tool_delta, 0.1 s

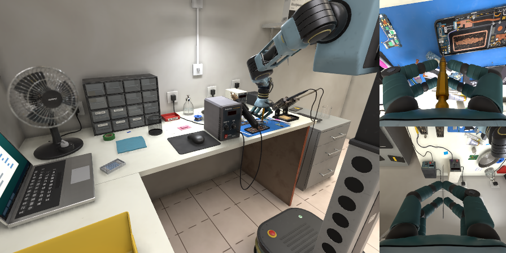R 583 45 1210, -27 82 51, -89 0 -47, 0, tips 19 -7 130, 19 6 130, -19 9 130, -19 -7 131. L 427 426 1118, 0 100 0, -94 0 -33, 13, tips 19 14 109, 19 -15 109, -19 -14 109, -19 14 109. Base. Camera 1214, -1 39 92, 100 2 0

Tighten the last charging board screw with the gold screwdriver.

R500500500500500500500t500502499i500497499m500496498r500504498 L500500502500500500499t500497500i500502499m500502500r500498500
